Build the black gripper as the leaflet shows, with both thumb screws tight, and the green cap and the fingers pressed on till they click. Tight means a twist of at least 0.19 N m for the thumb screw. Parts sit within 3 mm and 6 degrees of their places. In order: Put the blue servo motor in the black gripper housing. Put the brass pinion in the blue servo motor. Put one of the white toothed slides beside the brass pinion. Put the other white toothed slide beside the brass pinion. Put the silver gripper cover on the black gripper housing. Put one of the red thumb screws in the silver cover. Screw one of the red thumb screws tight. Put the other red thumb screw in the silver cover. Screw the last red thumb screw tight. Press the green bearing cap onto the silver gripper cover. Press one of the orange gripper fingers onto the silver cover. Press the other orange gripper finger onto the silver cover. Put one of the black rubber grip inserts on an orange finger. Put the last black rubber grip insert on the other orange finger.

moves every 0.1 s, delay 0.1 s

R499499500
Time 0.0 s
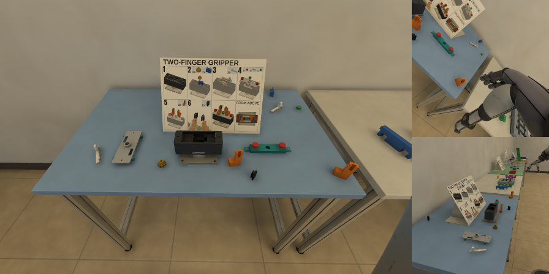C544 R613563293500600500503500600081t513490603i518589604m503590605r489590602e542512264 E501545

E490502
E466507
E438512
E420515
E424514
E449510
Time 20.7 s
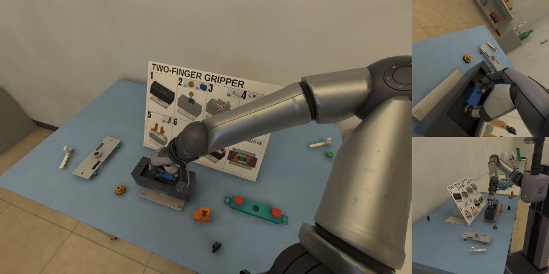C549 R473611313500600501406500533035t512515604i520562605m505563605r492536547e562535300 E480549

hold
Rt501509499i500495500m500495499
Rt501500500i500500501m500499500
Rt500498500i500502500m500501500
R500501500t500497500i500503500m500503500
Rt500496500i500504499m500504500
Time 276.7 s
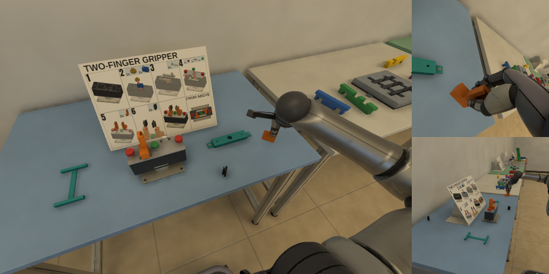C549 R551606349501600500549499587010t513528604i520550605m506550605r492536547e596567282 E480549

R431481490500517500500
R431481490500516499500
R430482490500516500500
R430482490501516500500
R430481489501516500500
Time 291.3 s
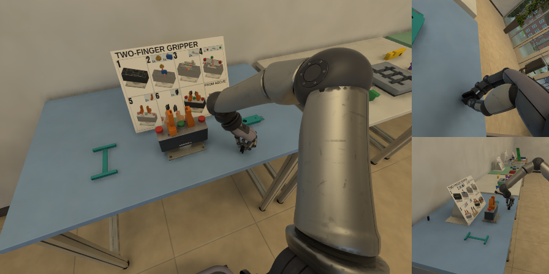C549 R534624349500600500597500474008t513527604i520548605m505548605r492534549e544535306 E480549

R474458502500493500500e493485490
R463453503500490500500e486485490
R456451504500487500500r499501499e480485490
R452451504499486499500e476487490
R451451504499486499500e474488491
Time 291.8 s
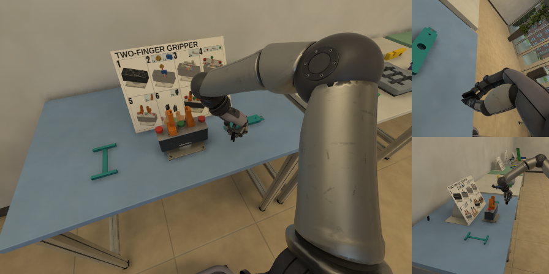C549 R520605351500600500599500488008t513527604i520548605m505548605r491536547e539528301 E480549

R451452504499486499500e473491492
R451452504500485500500
R450453504500485500500
R449455505500485500500
R445461505500484500500
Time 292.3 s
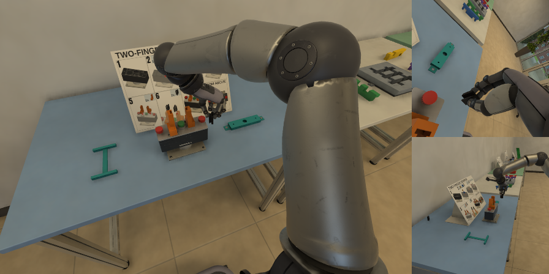C549 R503589353501600500600499506008t513527604i520548605m505548605r491536546e530525298 E480549

R441469506499483500500
R440481506499482500500e459515500
R443492505499483500500e461520502
R455502504500486500500
R468507502500490500500
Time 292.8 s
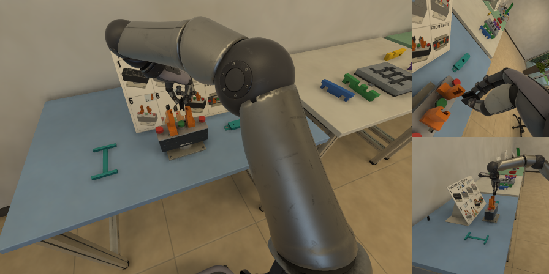C549 R480579356502600498595499530008t513527604i520548605m505548605r491536546e512530298 E480549

R482507501
hold
hold
hold
hold
R501499499502499501500
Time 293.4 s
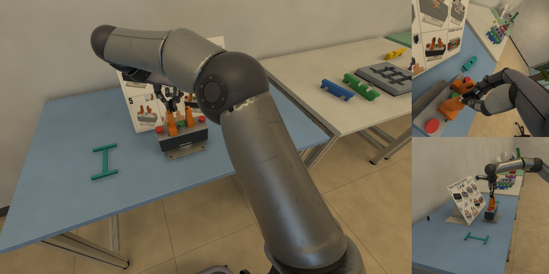C549 R475581356502600499594499534008t513527604i520548605m505548605r491536546e508533298 E480549

R502500500502499502500
R502501500502499502500
R501502500
R500504499
R500504499
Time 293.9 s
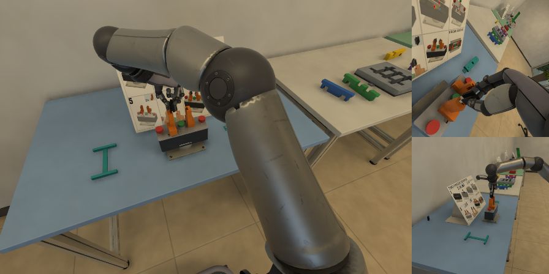C549 R475582357500600501594500535008t513527604i520548605m505548605r491536546e510531298 E480549

R500505499
R500505499
hold
hold
hold
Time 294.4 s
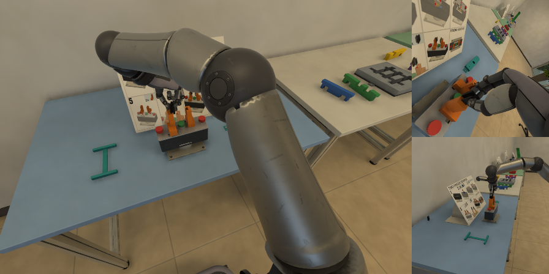C549 R475584357500600501594500535008t513527604i520548605m505548605r491536546e510532298 E480549

hold
R500502499
R500505499
R500508499
R500509499
R499509499
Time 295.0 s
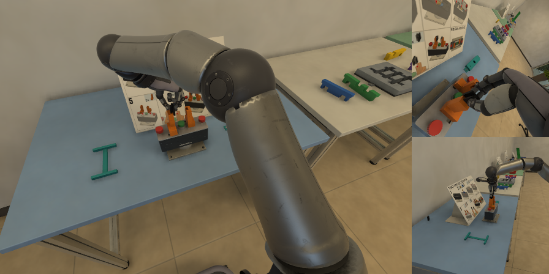C549 R475586357500600501594500535008t513527604i520548605m505548605r491536546e510532298 E480549

R499508499
R499506499
Rt500509497i499496498m500496498
Rt500503499i500498499m500499499
Rt500499500i500501500m500501500
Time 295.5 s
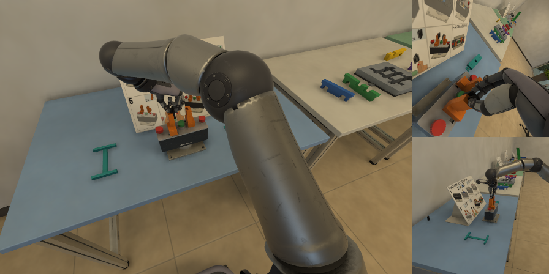C549 R475589357500600501594500535009t512527604i520549605m505549605r491536546e510533299 E480549

Rt500498500i500502500m500502500
Rt500497500i500504500m500503500
Rt500495500i500504500m500504500
Rt500494500i500506500m500506500r500499504
Rt500496500r500499505
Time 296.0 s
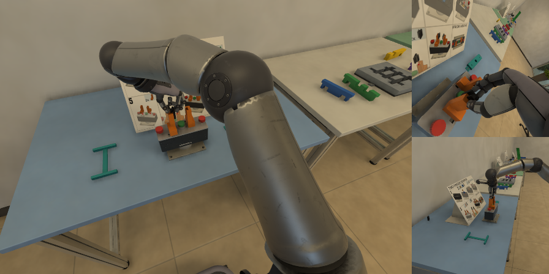C549 R475589357500600501594500535019t512522604i520554605m505554606r491536547e510533299 E480549

Rt500499500r500500506
Rt500501500r501499505
hold
Rt500501500r501499503
hold
hold
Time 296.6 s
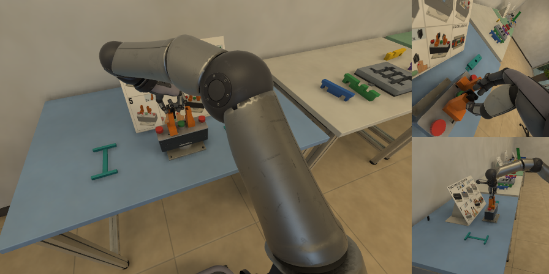C549 R475589357500600501594500535022t512521604i520557605m505557606r492534555e510533299 E480549

R500492499
R500484499
R500478498
R500478498
R500484498
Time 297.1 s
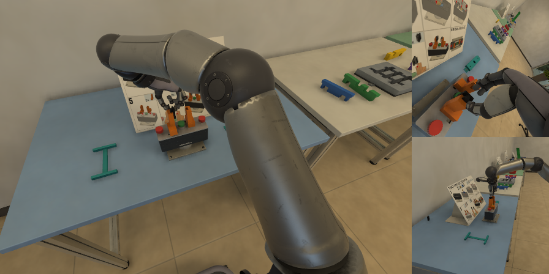C549 R475584357500600501594500535022t512522604i520557605m505557606r492534555e510532298 E480549

R500491499
hold
hold
hold
B501500501
B506500507
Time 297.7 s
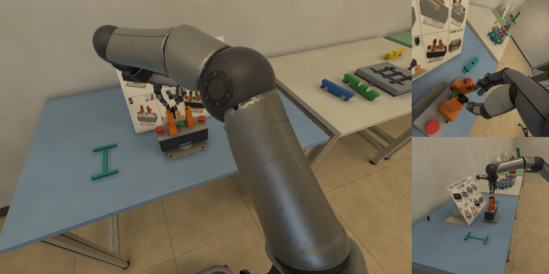C549 R475581357500600501594500535022t512522604i520557605m505557606r492534555e510531297 E480549

B515500519
B526500533
B536500546
B545501557
B553501567
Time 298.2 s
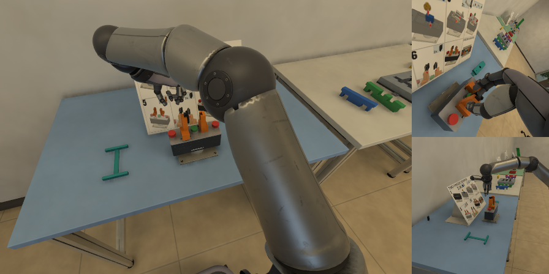C549 R475581357500600501594500535022t512522604i520557605m505557606r492534555e506531300 E480549

B558502573
B561503577
B561503579
B560502578
B557502573
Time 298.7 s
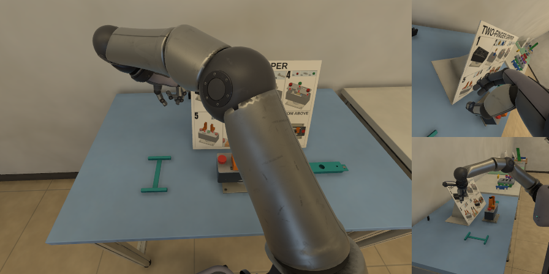C549 R475582357500600500594500535022t512522604i520557605m505557606r492534555e506531300 E480549

B552502566
B545502556
B536501545
B525500533
B514500519
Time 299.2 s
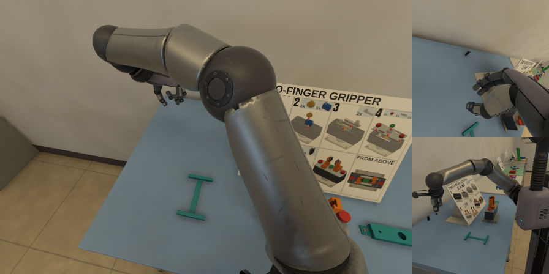C549 R476582356500600500594500535022t512522604i520557605m505557606r492534555e510531296 E480549

hold
hold
hold
hold
hold
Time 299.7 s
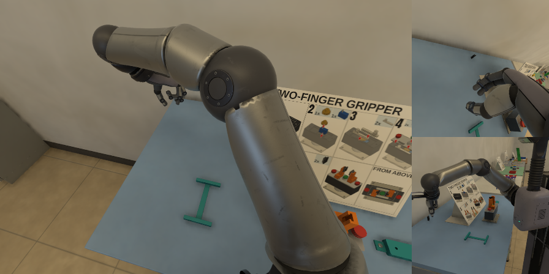C549 R475581357500600501594500535022t512522604i520557605m505557606r492534555e509531298 E480549

hold
R500499498500499500500
hold
hold
hold
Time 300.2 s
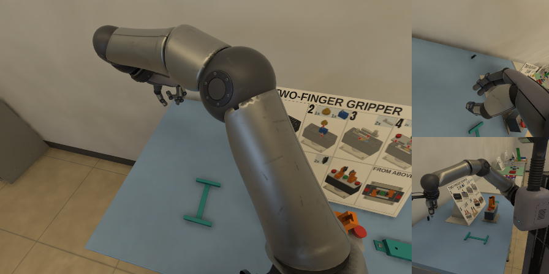C549 R475581357500600500593500536022t512522604i520557605m505557606r492534555e510531297 E480549

hold
R502502502500499499500
R508508511500494498500
R517519525499487495500e503505506
R531530541498479491500e505508509
R545540553497470486500e506510511
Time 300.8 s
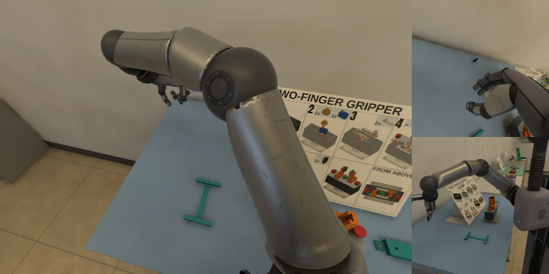C549 R479585361503600500590498543022t512522604i520557605m505557606r492534555e510531298 E480549

R561547561494462480500e510512514
R575550563491456474500e512513515
R587551560487452469500e512515516
R594548552484452466500e514515515
R594542541481453465500e514514513
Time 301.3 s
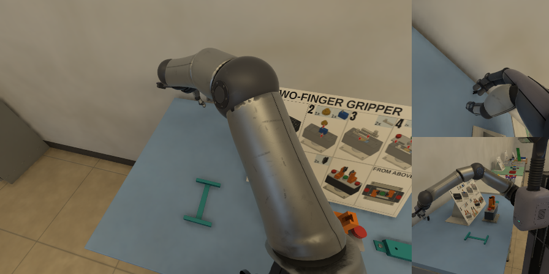C549 R509605386538593498546483587022t512522604i520557605m505557606r492534555e515538304 E480549

R588534529480458467500e513512511
R576526519482464471500e510509509
R558518511485473477500e507507506
R537511505490482485500
R519505501
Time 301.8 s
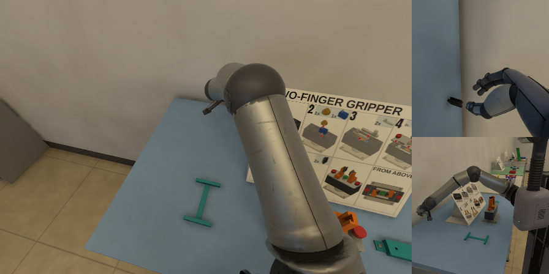C549 R537615395567574503500497600022t512522604i520557605m505557606r492534555e518541308 E480549

hold
hold
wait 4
R499498499
R499497499
hold
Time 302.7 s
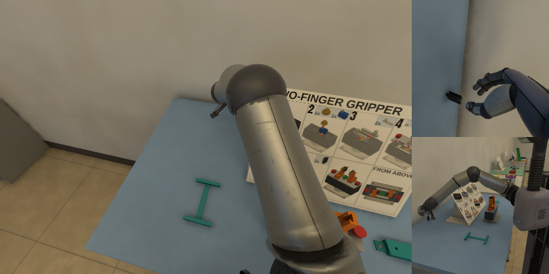C549 R541616395570571504494500600022t512522604i520557605m505557606r492534555e519542308 E480549

hold
hold
R504504500t500499500i500502500m500502500
R508510501500501500500t500498500
R512516501m500502500
R513518501
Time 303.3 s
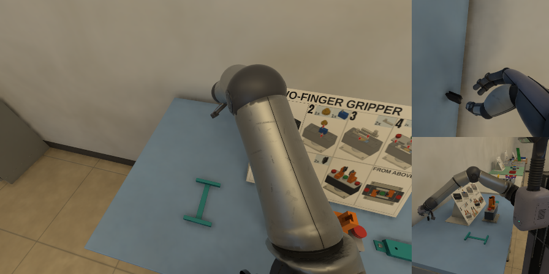C549 R542617396570571504495500600025t512521604i520558605m505558606r492534555e520543309 E480549

R513518501
R513518500
R512517500
R511516499
R507510499
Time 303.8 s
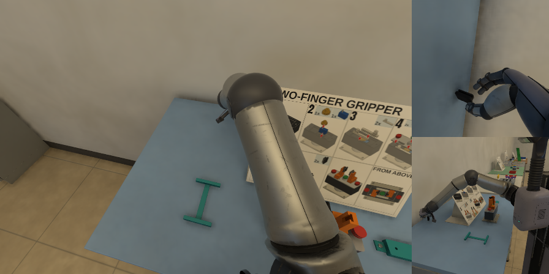C549 R547624396570571503495500600026t512520604i520558605m505559606r492534555e520547311 E480549

R504505499
hold
Rt500505500i500496500m500495500
Ri500495500m500494500
Rt500505500i500495500
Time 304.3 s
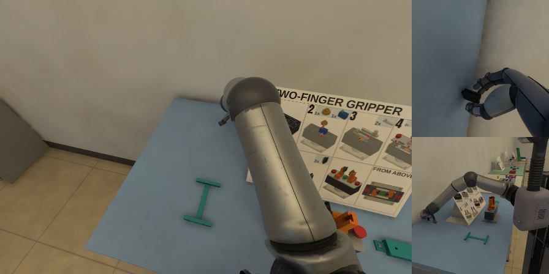C549 R549627396570571503495500600025t512520604i520558605m505558606r492534555e520549312 E480549

Rt500504500i500495500m500494500
Rt500504500i500495500m500494500
Rt500504500i500495500m500494500
Rt500501500i499494500m500499499
Rt500499500i499494500
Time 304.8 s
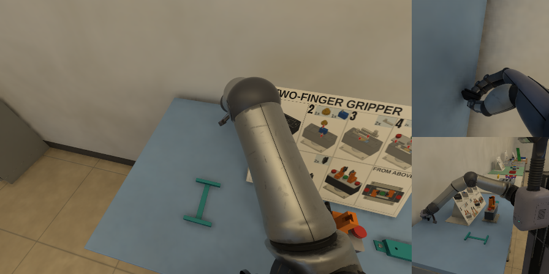C549 R549627396570571503495500600011t512526605i520550606m505550606r492534555e520549312 E480549

Rt500503499i499499499m500497498
Rt501509498i499498499m500494499r500500499
Rt502514496i499497498m500493498r499500497
Rt501511497m500495498
hold
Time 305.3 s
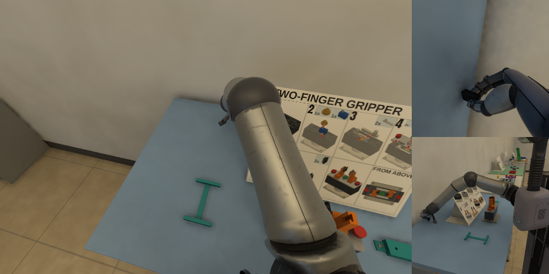C549 R549627396570571503495500600009t513527605i520548606m505548606r492534554e520549312 E480549

Rt500509498r500500498
Rr500500498
hold
Rr500500498
hold
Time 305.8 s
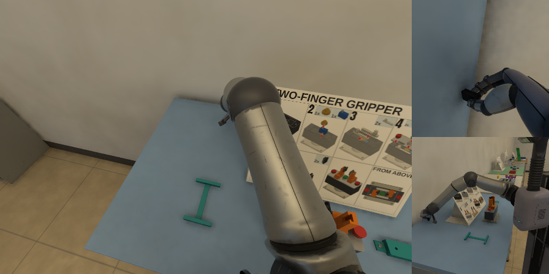C549 R549627396570571503495500600009t513527605i520548605m506549605r491534550e520549312 E480549

Rt500509497r500501498
R499498499
R496492499
R492484498m499494498r500501498
R486477498
R481473497
R478473494500502500500
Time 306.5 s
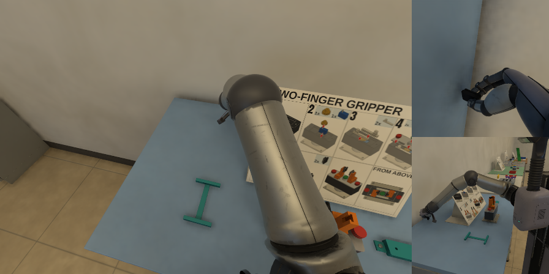C549 R546623396570571503495500600009t513527605i520548605m505548606r491536547e520546310 E480549

R476476489500503500500
R473482479500507500500
R471489469500510501500e483485486
R468495462500512501500e480486485
R467497459500514501500
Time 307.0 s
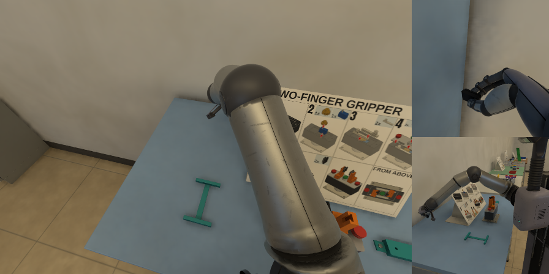C549 R538616391570571499501500600009t513527605i520548605m505548606r491536547e516541307 E480549

R466499459500515500500t500510497m500494497
R465500460500515500500t500511497m500493497
R464501461500515499500t500512496i500495498m500493496
R465500463500515499500
R468500468499513499500
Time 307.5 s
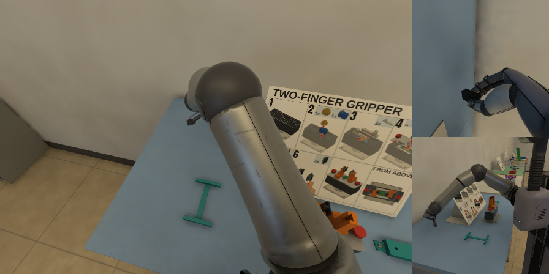C549 R523616374568572485522500598009t513527604i520548605m506548605r491536547e505537300 E480549

R473500473499511499500t500511497i499497499
R482500482t499510497m499494497
Rt499508498m499494498
Rt499509498
R499500499500501500500i500497499
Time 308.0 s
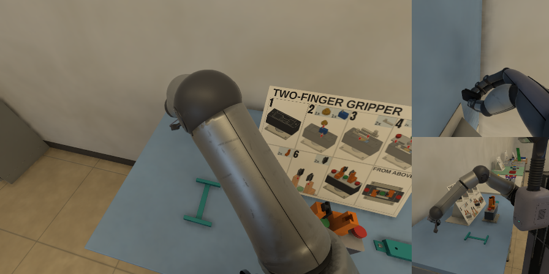C549 R515616366567571477533500594009t512527604i520548605m505548605r491536547e501538297 E480549

hold
R500499499
hold
hold
R504509499499500499500
R507518498498500498500e502511509
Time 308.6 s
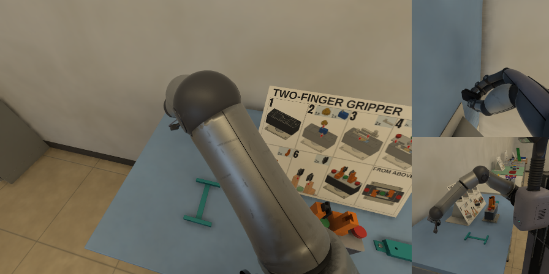C549 R514616365567571476533500594009t512527605i520548605m505548606r491536547e501539298 E480549

R509526498497500498500
R509528497496500498500
R507524498
R504518498t500507498i499498499m500495497
Rt500502499i500499500m500498499
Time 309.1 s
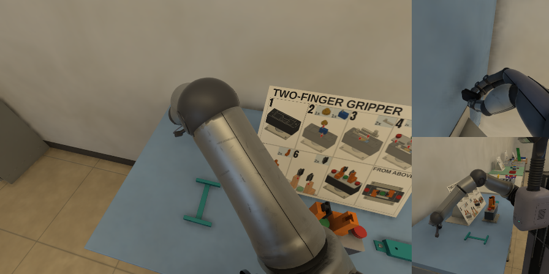C549 R517625365568568473534503594009t512527605i520548605m505548606r491536547e501543301 E480549

R500505499t500499500i500501500m500501500
Rt500498500i500502500m500502500
Rt500497500i500504500m500504500
Rt500496500i500505500m500505500
Rt500493500i500509500m500510500r500499504
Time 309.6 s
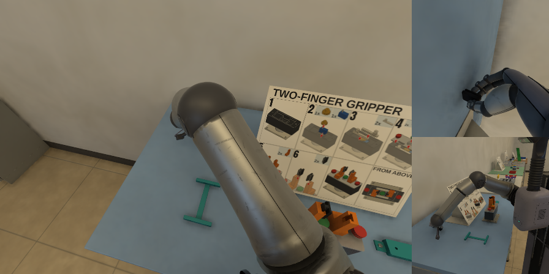C549 R518628365568568473534503594013t512524605i520550605m505550606r491536547e501545302 E480549

Rt500496500m500508500r500498505
Rm500505500r500498506
Rr500499505
hold
hold
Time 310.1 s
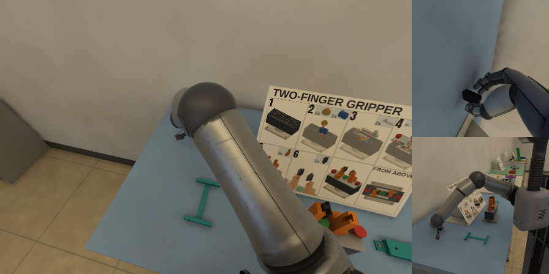C549 R518628365568568473533503594028t512519605i520559605m505559606r491534554e501545302 E480549

Rr500500501
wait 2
R495491501
R490483502
R485475504
R484473504501500501500
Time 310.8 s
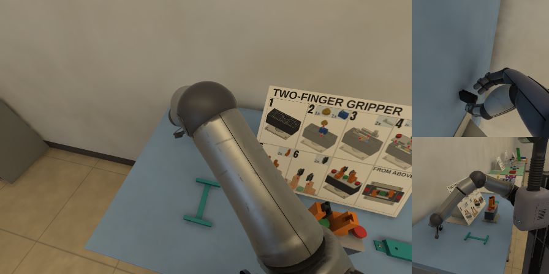C549 R516624366568568473534503594028t512519605i520559605m505559606r491534555e501544301 E480549

R488476503502500504500
R494482501503500508500
R500487498505500512500
R504490497506500516500
R506491496507500518500
